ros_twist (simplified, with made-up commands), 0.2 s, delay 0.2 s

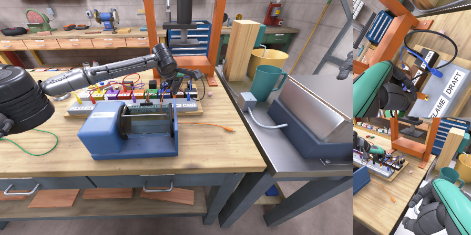R 431 -303 283, -13 46 -88, 96 29 1, 10, tips 15 29 124, 15 64 126, 6 44 75, -10 40 66, -21 39 60. L 661 83 89, 14 16 -98, -96 27 -10, 0, tips 12 -46 123, 16 -58 126, 7 -44 66, -10 -41 59, -21 -40 54. Base. Head 7 34. Camera 139 10 406, 75 10 -66, 12 -99 -1

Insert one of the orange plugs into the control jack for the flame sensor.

right_twist: {linear: {x: 0.000, y: 0.000, z: 0.000}, angular: {x: 0.00, y: 0.00, z: 0.00}}
right_gripper: {position: 0.010}
right_thumb: {thumb_x: 0.000, thumb_y: 0.000, thumb_z: 0.000}
right_index: {index_x: 0.000, index_y: 0.000, index_z: 0.000}
right_middle: {middle_x: 0.000, middle_y: 0.000, middle_z: 0.000}
right_ring: {ring_x: 0.000, ring_y: 0.000, ring_z: 0.000}
right_little: {little_x: 0.000, little_y: 0.000, little_z: 0.000}
left_twist: {linear: {x: 0.001, y: -0.002, z: 0.002}, angular: {x: 0.00, y: 0.00, z: 0.00}}
left_gripper: {position: 0.000}
left_thumb: {thumb_x: 0.000, thumb_y: 0.000, thumb_z: 0.000}
left_index: {index_x: 0.000, index_y: 0.000, index_z: 0.000}
left_middle: {middle_x: 0.000, middle_y: 0.000, middle_z: 0.000}
left_ring: {ring_x: 0.000, ring_y: 0.000, ring_z: 0.000}
left_little: {little_x: 0.000, little_y: 0.000, little_z: 0.000}
cmd_vel: {linear: {x: 0.000, y: 0.000}, angular: {z: 0.00}}
head: {pan: 0.00, tilt: 0.00}
